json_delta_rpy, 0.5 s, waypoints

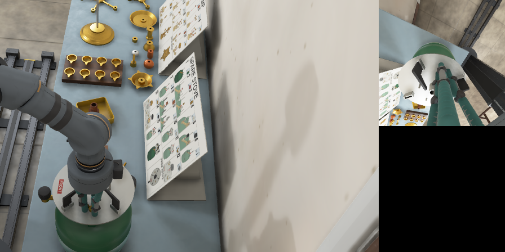R 504 -122 273, 1 1 -100, -39 -92 -1, 16. Camera 568 -783 1391, 13 64 -76, 99 -3 15

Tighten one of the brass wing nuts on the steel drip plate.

{"arm": {"position": {"x": 0.6, "y": 0.7, "z": -0.1}, "rotation": {"roll": 0.0, "pitch": 0.4, "yaw": -65.9}, "grip": 0.07}}
